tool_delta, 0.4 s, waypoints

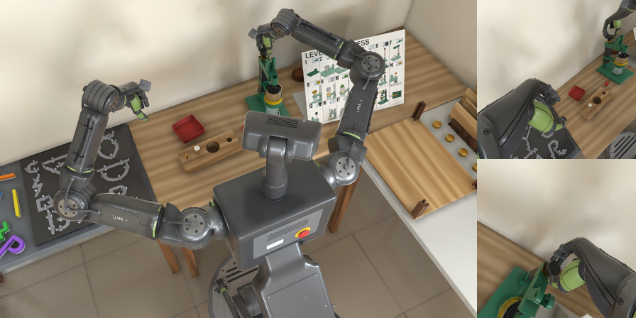R 68 1027 1164, -1 100 1, -37 -1 93, 26, tips 13 25 124, 25 66 126, 6 66 125, -10 40 60, -21 40 55. L -294 897 775, 25 97 5, 15 1 -99, 35, tips 16 -21 125, 21 -72 125, 5 -72 125, -13 -72 122, -27 -75 109. Base. Camera 1309, -2 83 56, 100 3 0

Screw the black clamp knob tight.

R501502500501500603485t505528491i497485495m500490496r500501497l500501497 L499500500500500500501t500500500i500499500m500500500r500500500l500500500 B500499500
